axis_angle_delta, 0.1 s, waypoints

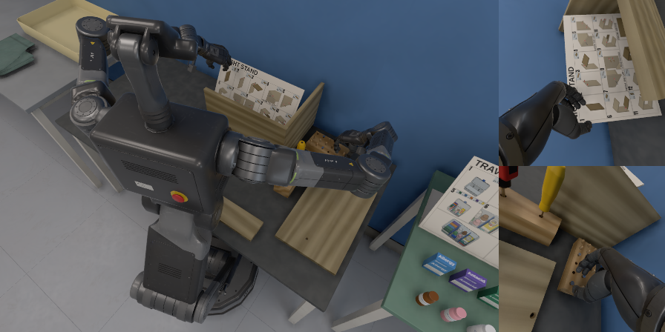R 443 -491 90, 0 0 -100, 48 88 0, 28, tips 15 25 125, 24 66 126, 6 69 125, -10 40 66, -21 39 60. L 589 111 274, 46 22 -86, -28 95 9, 34, tips 15 -22 124, 21 -72 126, 4 -71 125, -13 -72 122, -28 -74 109. Base. Camera -371 -337 1050, 54 17 -83, 31 -95 0

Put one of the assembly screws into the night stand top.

right position: 0.2 -0.2 -0.4; rotation: -0.37 -0.12 -0.92 0.6; gripper: 2.2; thumb: 0.0 0.4 0.0; index: 0.0 -0.2 0.0; middle: 0.0 -0.5 0.0; ring: 0.0 -0.1 0.1; little: 0.0 0.0 0.0
left position: -0.1 0.0 -0.1; rotation: 0.90 -0.04 -0.44 0.5; gripper: 3.5; thumb: 0.0 0.0 0.0; index: 0.1 0.0 0.0; middle: 0.0 0.0 0.0; ring: 0.0 0.0 0.0; little: 0.0 0.0 0.0
base: 0.0 0.0 0.0
